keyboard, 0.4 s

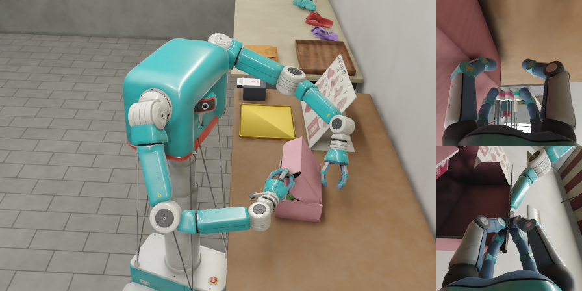R 251 996 1307, 47 -15 87, 14 -96 -24, 0, tips 0 -9 121, 6 0 122, 0 5 122, -10 0 123. L 431 1080 1352, -15 80 -57, 83 42 37, 55, tips 0 34 123, 34 0 123, 0 -34 123, -34 0 123. Base. Camera 1174, 1 56 83, 100 -2 0

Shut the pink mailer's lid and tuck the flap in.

R> d7 f8 s2 k2 l10 x1 thumb 0 6 -9 index 0 -2 5 middle 0 1 7 ring 1 -3 -1
